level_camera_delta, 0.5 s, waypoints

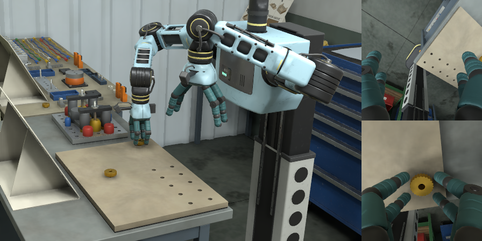R -105 787 1938, 0 100 0, -28 0 96, 34, tips 18 -25 131, 19 26 131, -19 26 131, -19 -26 131. L 63 496 1399, 0 100 0, -88 0 47, 112, tips 19 66 131, 19 -66 131, -19 -66 131, -19 66 131. Base. Camera 831, 2 35 94, 100 -5 0

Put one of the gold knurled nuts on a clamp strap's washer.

R500508500500500500500t500499499i500499500m500499500r500501500 L500500500 B500500500
